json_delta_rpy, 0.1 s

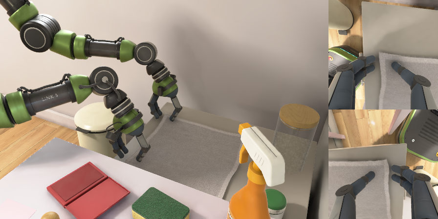R 329 -318 35, 0 0 -100, -48 88 0, 36, tips 0 -27 146, 12 26 146, -12 25 146. L 540 -190 19, 0 0 -100, 48 -88 0, 36, tips 0 27 146, 12 -26 146, -12 -26 146. Camera 21 -938 639, 47 69 -55, 82 -57 0

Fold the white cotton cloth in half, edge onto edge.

{"right": {"position": {"x": 0.1, "y": 0.5, "z": -4.8}}, "left": {"grip": 0.29}}
